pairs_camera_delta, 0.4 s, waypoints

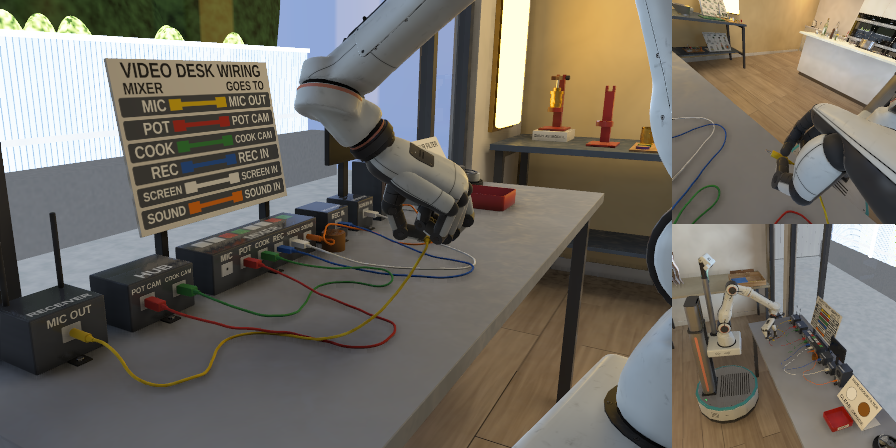R 144 29 914, 6 81 58, 99 4 -16, 0, tips 26 52 155, 26 77 157, 9 64 89, -15 61 79, -31 60 71. Base. Camera 372, 0 -97 -25

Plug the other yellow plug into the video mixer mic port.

position x=-36 y=-2 z=+9 rotation rx=-0.1 ry=-0.1 rz=+0.3 grip=+1 thumb thumb_x=+2 thumb_y=+10 thumb_z=-5 index index_x=+2 index_y=-9 index_z=-5 middle middle_x=+0 middle_y=+0 middle_z=+0 ring ring_x=-1 ring_y=+1 ring_z=+0 little little_x=+1 little_y=+0 little_z=-1 | base forward=+0 left=+0 turn_left=+0.0
